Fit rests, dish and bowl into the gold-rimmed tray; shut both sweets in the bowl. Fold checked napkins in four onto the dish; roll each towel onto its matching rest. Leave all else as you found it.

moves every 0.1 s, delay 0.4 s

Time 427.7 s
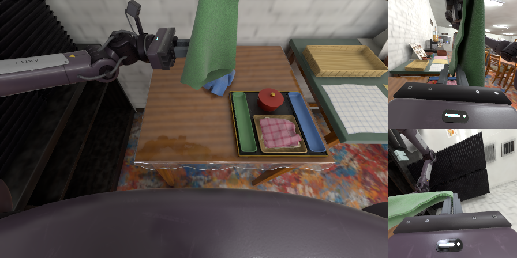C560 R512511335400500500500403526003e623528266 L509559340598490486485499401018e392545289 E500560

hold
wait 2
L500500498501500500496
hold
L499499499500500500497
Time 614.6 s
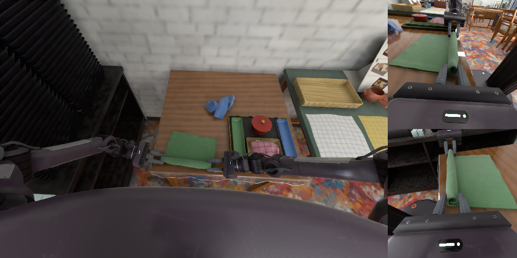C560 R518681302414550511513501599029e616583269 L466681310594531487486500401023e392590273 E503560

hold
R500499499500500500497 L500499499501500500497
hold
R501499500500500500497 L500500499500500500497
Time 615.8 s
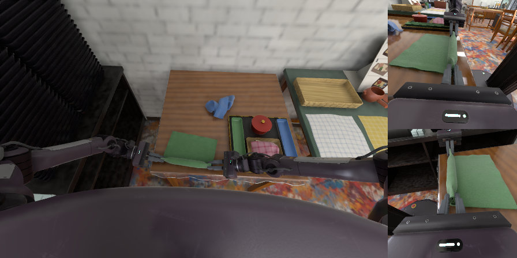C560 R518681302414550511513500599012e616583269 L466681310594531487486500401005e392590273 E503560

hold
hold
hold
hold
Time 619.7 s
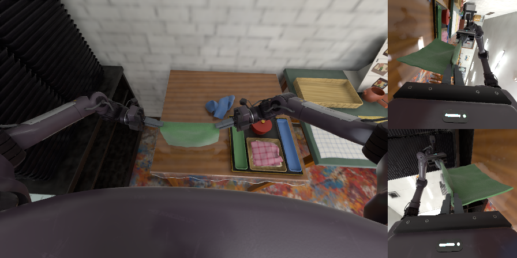C560 R524638329405518475520598494007e611577280 L470638332597517481518402504005e390581278 E503560

R500500499482504500500 L500500499482496501500
R500500499482504500500 L500500499482496501500
R500501499482505501500 L500500499482497501500
R501501498482504501500 L500500499482497501500
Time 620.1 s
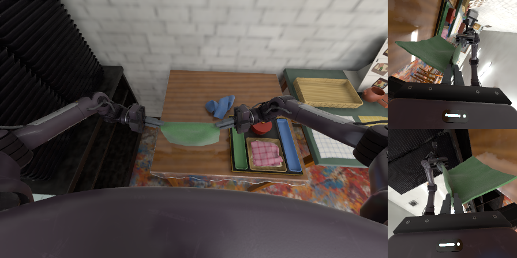C560 R524638330403510476518592466007e609581280 L470638332597513482518407532005e391584278 E503560

R501500499482504501500 L500501499482497501500
R501500499482504501500 L500501498482497501500
R501501498482503502500 L500500499482497501500
R501501499483503501500 L500500498482497501500
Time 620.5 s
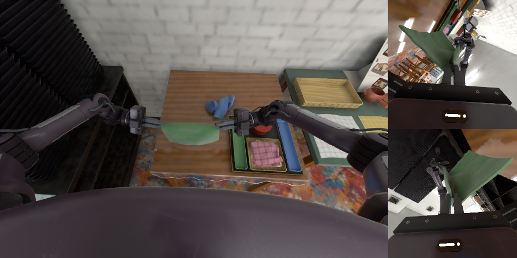C560 R524638330402503481514580441007e608585277 L470638332598510484517420557005e393587278 E503560

R500500499483504500500 L500500499482496501500
R500500499483504500500 L500500498482496502500
R501500498484504500500 L500500498484497501500
R501500499490502500500 L500500499491498501500
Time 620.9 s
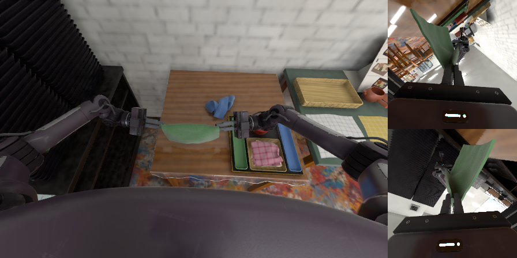C560 R524639330401496486509560421007e607590274 L470639332599507486515439578005e394589277 E503560

L500500499497500500500
hold
L500499499500500500500
hold
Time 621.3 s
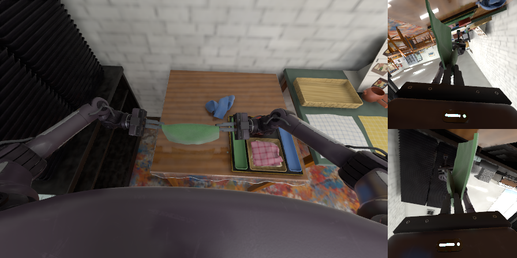C560 R524639330400494493504538408007e607595269 L470639332599505490511462592005e395593274 E503560

hold
R501500498492502501500 L500499499493498501500
R500501499484504501500 L500500499485497501500
R500501498482504501500 L500500498483497501500e499501497
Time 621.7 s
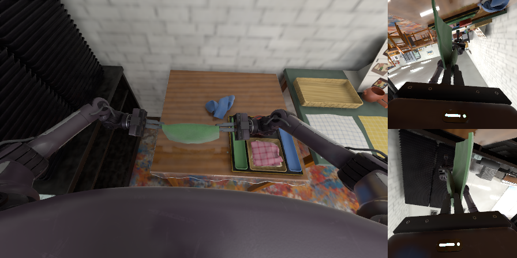C560 R524639330400493494504536407007e607595269 L470640332599505490511464593005e395593274 E503560

R501500498482504502500 L500500499483497501500
R501500499483504502500 L500500499482497501500
R500501499483503501500 L500501499482497501500
R500501499483503501500 L500501499482497501500
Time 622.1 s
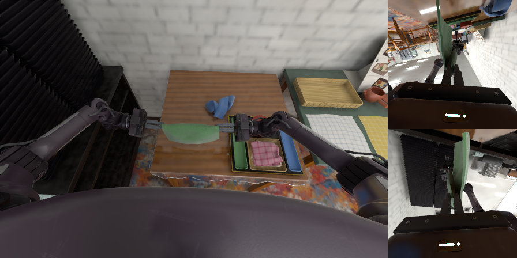C560 R524640330400492497501525403007e607597266 L470640332600505491509475596005e395594273 E503560

R501501499483504500500 L500502499482497501500
R501502499483504500500 L500501498482496501500
R501502498482504500500 L500501498483496501500
R500501499482504501500 L500502499483497501500
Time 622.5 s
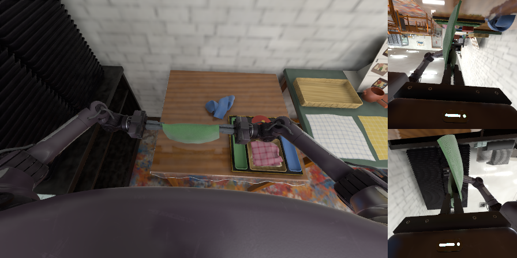C560 R524640330401490505495498400007e606602261 L470640333600504495505501600005e395596270 E503560

R500501499482504502500 L500502499483497501506e498501497
R501502499482504502500 L500502499483497501500
R501502499483504501500 L500502498482497501500
R500502498484504501500 L500502498482497501500
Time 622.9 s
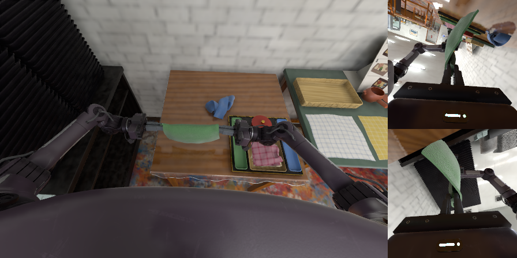C560 R524642330401493513489472405007e605606253 L470641332600505499500528596005e395599267 E503560

R500503498483504501500 L500502498482496501500
R500503498482503501500 L500503498482496501500
R500503498482503501500 L500503498482497501500
R500503498482504501500 L500503498483497501500
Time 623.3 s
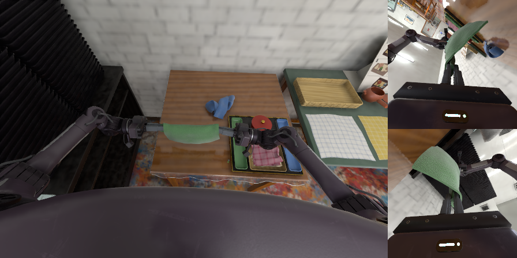C560 R524642330402495521485447417007e603609247 L470643333600506502495553585005e395600264 E503560

R500503497482504501500 L500503498483497501500
R501503497482504501500 L500503497482497501500
R501503498482504501500 L500503497482497501500e497499497
R500504498483504501500 L500504498482497501500
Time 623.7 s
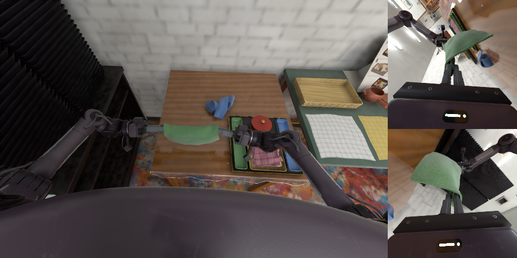C560 R524644330404501527481424438007e600612240 L470644332599509505490576564005e396603260 E503560

R499505497483504501500 L499505497482497501500e499499497
R499505497482504501500 L499505496481496501500
R500505496481504501500 L499505496481497501500
R500505496482504501500 L500505496482497501500
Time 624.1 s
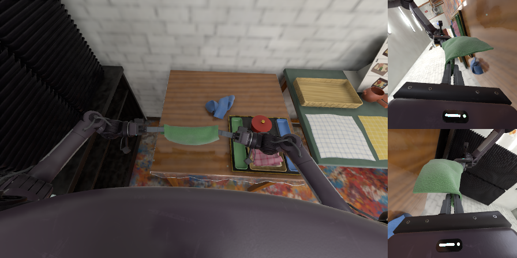C560 R524646329405507531479411459007e599613236 L470646332599512507487589544005e396603259 E503560

R499506497482503501500 L500506497482497501500
R499507497482504501500 L499506497482497501500e498498500
R500506497482504500500 L499506497482496501500e496497500
R499506495482504500500 L499506496482496502500
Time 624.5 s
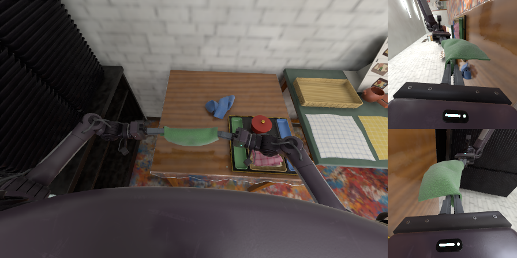C560 R524648328407515534479403486007e597615233 L470648331599515508484597516005e396604257 E503560

R499506496482504501497 L499506495482497501500
R499508495482504501500 L499507495483497501500
R500508495482504501500 L499508496483497501500e500500502
R499508494482504501500 L499508495482497501500e498497503
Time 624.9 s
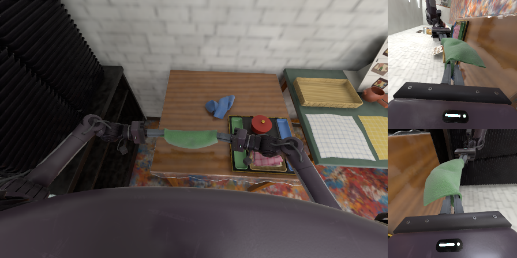C560 R524651327409524534480403515007e596616231 L470651330598519508482598488005e396604256 E503560

R499508495482504501500 L499508495481497501500e500498503
R499509495482504501500 L498508494482497501500
R499508495483504500500 L499508494483497501500
R499506496487503500500 L499507496486497501500e499498502
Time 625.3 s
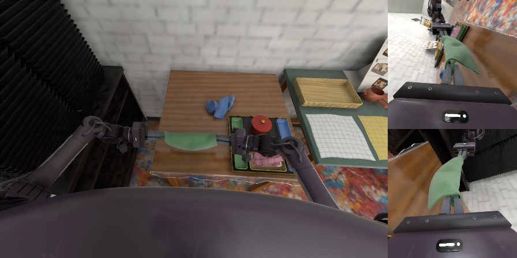C560 R523655325411532532483411542007e594616231 L469655328597523507482591462005e396604256 E503560

R500504497491502500506 L499504497490498501500e497496503
R500502498495501500500 L499501498495499501500e499498502
hold
hold
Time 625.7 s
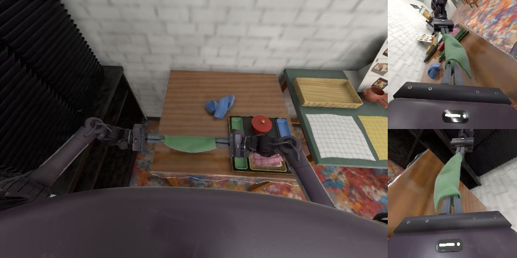C560 R522659324412539528487425565006e593617232 L468659326597526505483576438005e397604256 E503560

hold
R501499499500501500506
hold
hold
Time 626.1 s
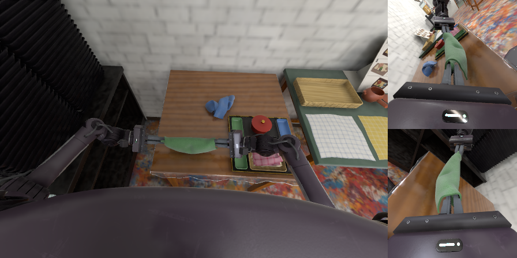C560 R522660323413541526488431571006e592618233 L468660325596527505484570430005e396604257 E503560

hold
hold
hold
hold
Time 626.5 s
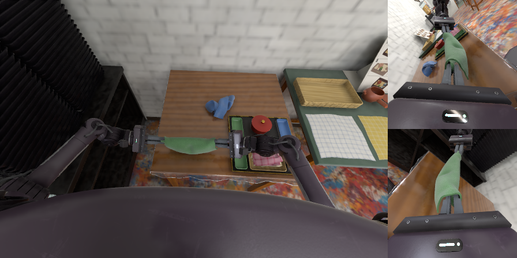C560 R522660323413541526489431571006e592618232 L468660325596527505484570430005e396604257 E503560

hold
hold
hold
hold
hold
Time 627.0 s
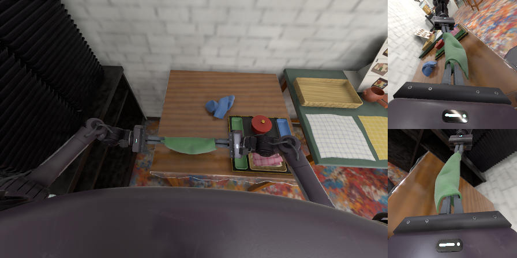C560 R522660323413541526489431571006e592618232 L468660325596527505484570430005e396604257 E503560

R498501501 L498501502
R496502504 L496502505
R494503507 L493502507
R492503509 L491503509
R491504509 L491504509e501494517
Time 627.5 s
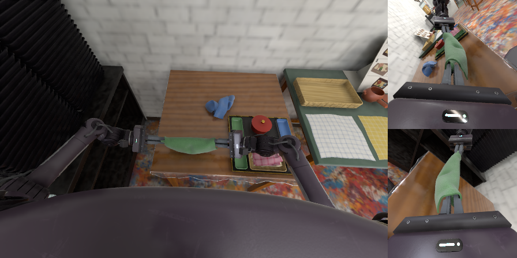C560 R522660323413541526489431571006e592618232 L468660325596527505484570430005e396604257 E503560

R491506507499500500500 L491505508e499491517
R491507503 L490507503499500501500
R492509498499500500500 L490509498
R493509493499500500500 L492509493499499500500
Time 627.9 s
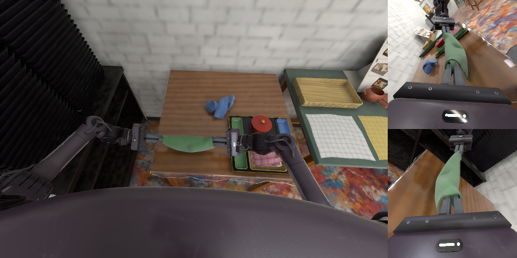C560 R519661326413541526489431571006e590618236 L465661329596527505484570430005e397603261 E503560

R494509490498501500500 L494509490498499500500
R495509489497501500500 L495509489497500500500
R495509489496501500500 L495508489496500500500e497496502
R496509489494501500500 L496507490494499501500e496496499
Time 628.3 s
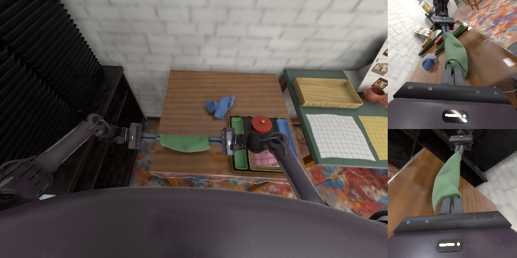C560 R515665328413541526489432572006e588619238 L461665330596527504483569430005e397600266 E503560

R497507489492501501500 L497507489492498501500
R499506489491502501500 L498506489491498501500
R500504490490502500500 L499505490490498500500
R499503491491502500500 L499504490490498500500
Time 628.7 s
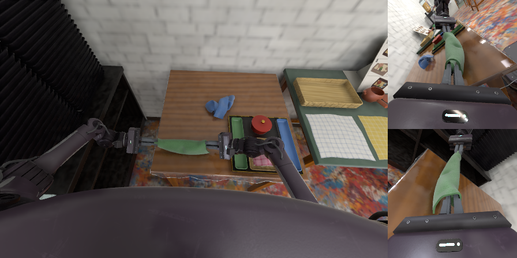C560 R513669324413542525490435575006e586620236 L458669327596527504484566427005e396600266 E503560

R499504492491502501500 L499504490490498501500
R500504491490502501500 L499503490490499501500
R500503491490502500500 L499503491490499501500
R500504491490502500500 L500503492491498501500e497498501
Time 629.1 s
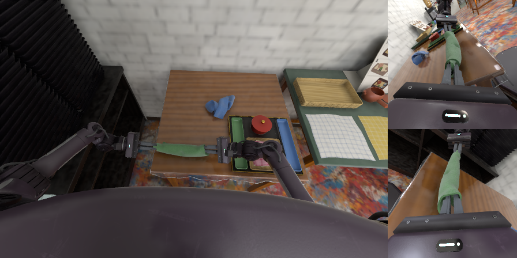C560 R511672319413545521492445583006e585621235 L457672323596528503486556418005e396600264 E503560

R500504492489502501500 L500503492491498501500e497497501
R500503492489502501500 L499503493490498500500e500500502
R501503493490502500500 L500503493490498500500e502502502
R501504493490502500500 L501503493490499501500
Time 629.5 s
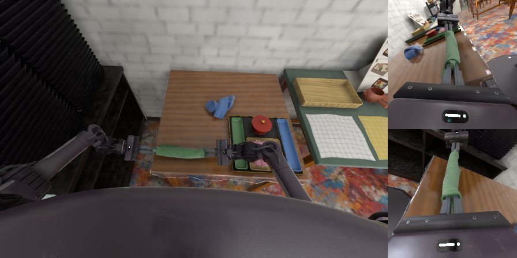C560 R511674316413547517495458590006e584621234 L457674319595530501487543410005e396601263 E503560

R501504493490502501500 L500503493490499501500
R501503493490503501500 L500503493489498501500
R500503493490503500500 L500503493489498501500
R500503493490502500500 L500503492490498501500
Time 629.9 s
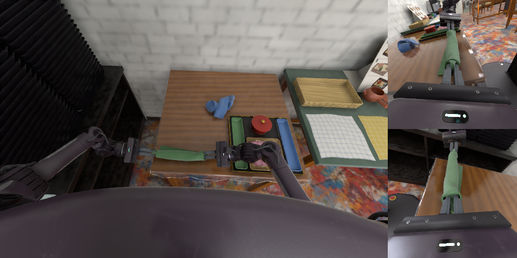C560 R511676313413548512498473596006e584621235 L456676316595530499490529405005e395600263 E503560

R501503494490502500500 L500503493490498501500
R501502495492501500500 L500502494492498501500e499499502
R501502496495501500500 L501501496494499500500e498497503
R501501497497501500500 L500500497e499498503
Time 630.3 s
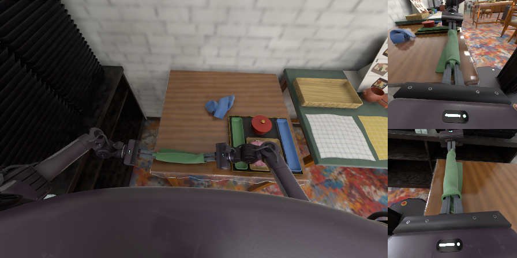C560 R510678310413549508503488599006e583622235 L456678313595531497492513401005e396601263 E503560

hold
L500499499
hold
hold
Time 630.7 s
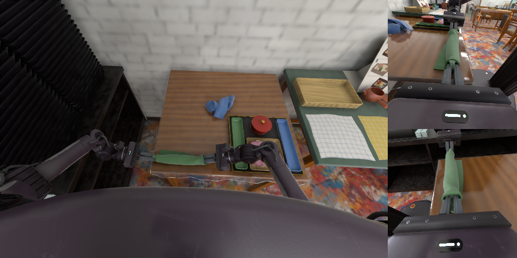C560 R510679308413550504505499600006e582622236 L456679311595531495495501400005e396601263 E503560

hold
R500500499500500500510 L502501499500500501490
R500501499500500500507 L503502499
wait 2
R500499500
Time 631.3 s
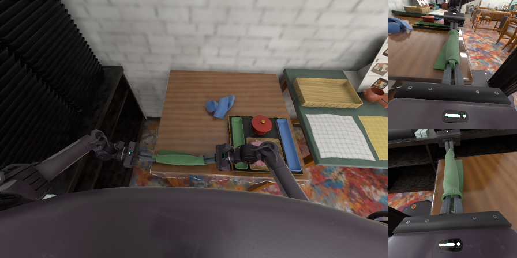C560 R510679308413550504505500600006e582622236 L456679311595531495495500400005e396601263 E503560

hold
hold
hold
hold
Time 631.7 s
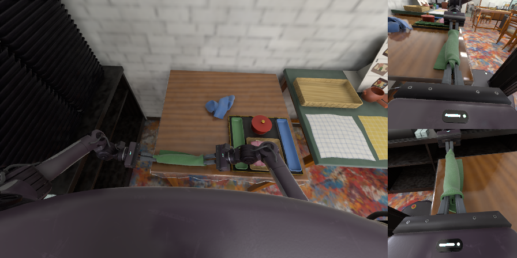C560 R510679308413550504505500600013e582622236 L457680311595531495495501400005e396601263 E503560

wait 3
R503499499
R505499499
R507500499
R509500499
R509499499
R509499499
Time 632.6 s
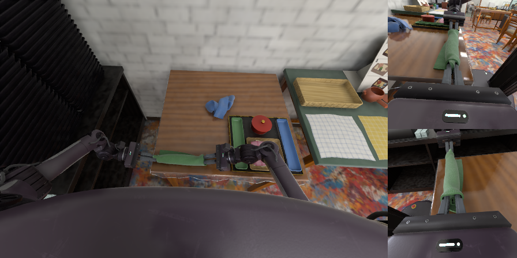C560 R511679308413550504505500600013e582622236 L457680311595531495495501400005e396601263 E503560

R509499498
R509499499
R508498499
R508498499
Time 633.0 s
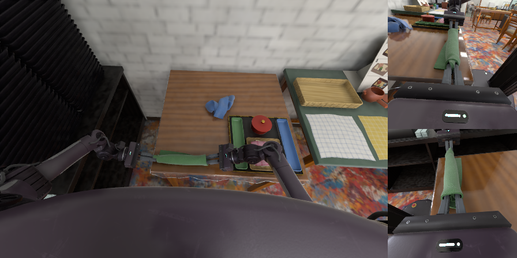C560 R514679308413550504505500600013e584621236 L457680311595531495495501400005e396601263 E503560

R508498498
R508497499
R507497499
R505498499
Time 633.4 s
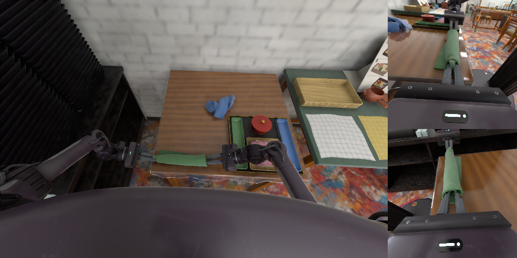C560 R518679308413550504505500600013e585620236 L457680311595531495495501400005e396601263 E503560

hold
hold
R500500499
hold
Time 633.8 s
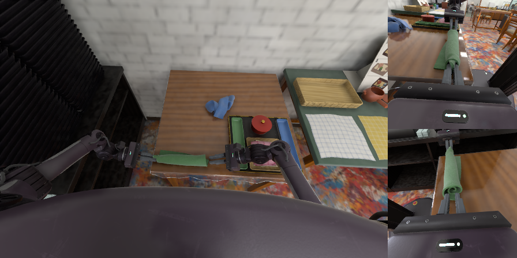C560 R521678308413550504505500600013e587620236 L457680311595531495495501400005e396601263 E503560

hold
L501500499500500500512
hold
hold
L501499499
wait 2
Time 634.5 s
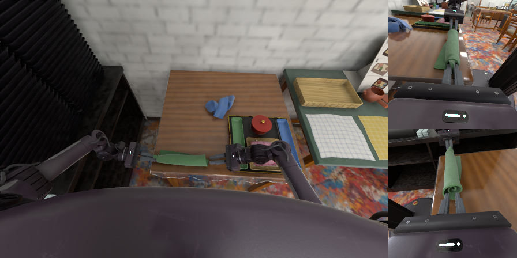C560 R521678308413550504505500600013e587620236 L457680311595531495495501400005e396601263 E503560

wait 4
L498499499
L496498499
L494498500
L492498500
L491498499
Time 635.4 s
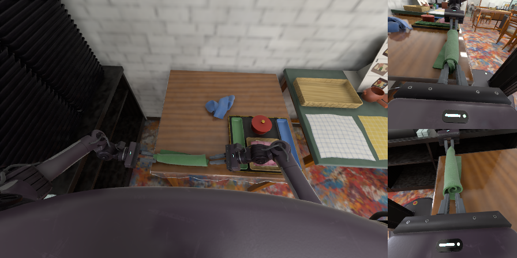C560 R521678308413550504505500600013e587620236 L457680311595531495495500400017e396601263 E503560

L491498499
L492497500
L492497500
L494498499e498495505
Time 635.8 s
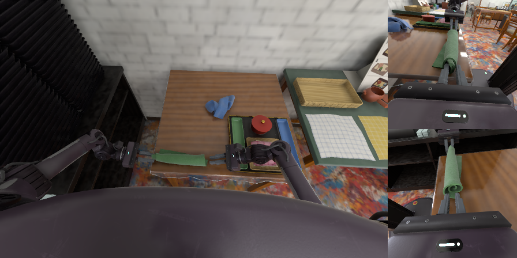C560 R521678308413550504505500600013e587620236 L454679311595531495495500400017e396600264 E503560

L496498499e497495504
Le499497503
hold
hold
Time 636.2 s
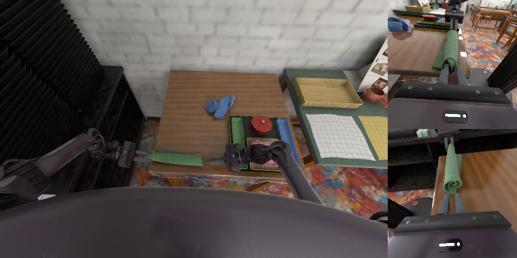C560 R521678308413550504505500600013e587620236 L450679311595531495495500400017e395599266 E503560

hold
R500497499504498498540
R500494500507495496540
R500492499510493494540
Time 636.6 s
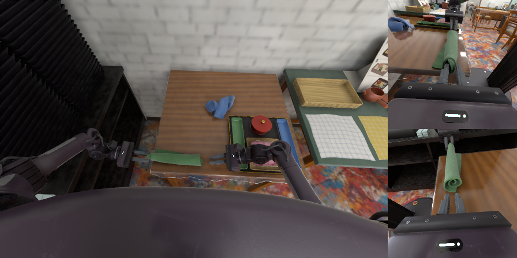C560 R521678308413550504505500600013e587620236 L449679311595531495495501400017e395598267 E503560

R500491500513491493540
R500491499514490493540
R500490500513490492527
R500490499513490492500e517492505
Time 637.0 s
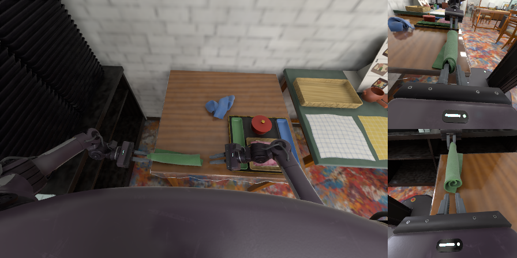C560 R521677308415553504500493600022e588619236 L449679311595531495495500400017e395598267 E503560

R500490500513490492500e519490507
R500490499512489493500e512493508
R499490500512488493500
R498492499512488493500
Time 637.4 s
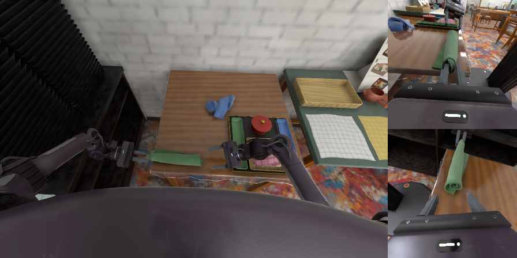C560 R521672308422562503483474595070e591618235 L449679311595531495495500400017e395598267 E503560

R497494499512488493500
R496495499512487494500
R496496499511487494500
R496496500511487494500
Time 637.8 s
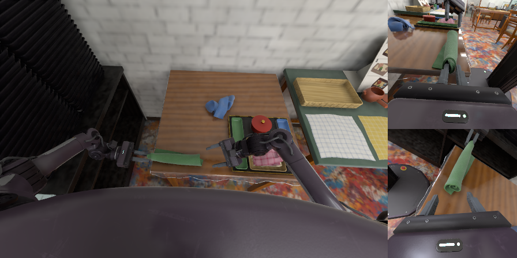C560 R520668308429570503464460584070e597615238 L449679311595531495495500400017e394598267 E503560

R496496500511486494500e509492516
R496496500511486494500e509491518
R496496499510486494500
R496496499509486494500e501496515
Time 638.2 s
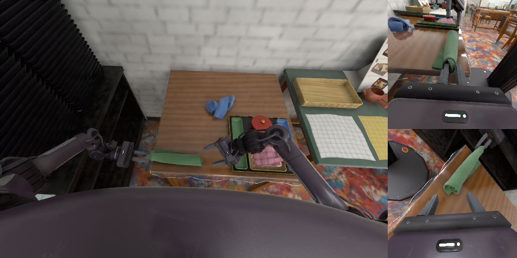C560 R518667308435576503445451567070e598614241 L449679311595531495495500400017e394598267 E503560

R496496500510486494500e505492519
R496496500510486494500e503492518
R496496499509486494500e499495517
R496496499508485494500e500492520
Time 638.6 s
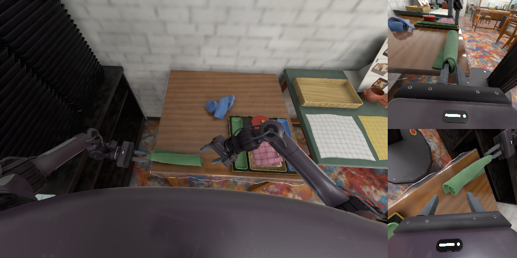C560 R516665308442582502428448545070e601611247 L449679311595531495495500400017e394598266 E503560

R496496499508485494500e501490522
R496496500508485494500e501488524
R496496500507484494500e500489524
R496496500507484494500e498488524
